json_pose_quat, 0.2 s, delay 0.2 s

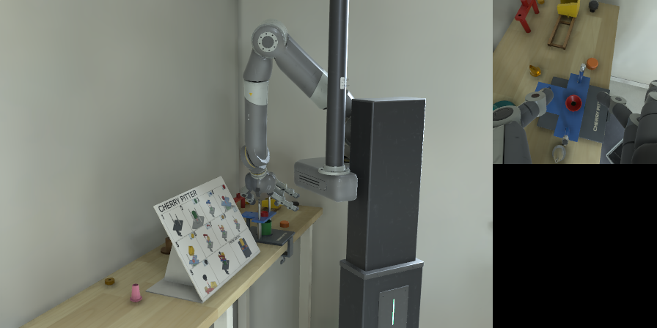R 408 141 141, 51 -39 -76, -61 -79 0, 71, tips 0 -48 175, 30 118 163, 0 47 178, -30 121 161. Base. Camera -1246 993 654, 89 -42 -19, -43 -90 0
{"arm": {"position": [0.408, 0.141, 0.141], "rotation": [0.111, 0.889, -0.303, 0.326], "gripper": 0.071, "thumb": [0.000, -0.048, 0.175], "index": [0.030, 0.118, 0.163], "middle": [0.000, 0.047, 0.178], "ring": [-0.030, 0.121, 0.161]}, "base": [0.000, 0.000, 0.000]}

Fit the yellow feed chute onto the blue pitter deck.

{"arm": {"position": [0.448, 0.125, 0.197], "rotation": [0.055, 0.944, -0.194, 0.261], "gripper": 0.075, "thumb": [0.000, -0.050, 0.175], "index": [0.030, 0.124, 0.157], "middle": [0.000, 0.048, 0.178], "ring": [-0.030, 0.125, 0.157]}}
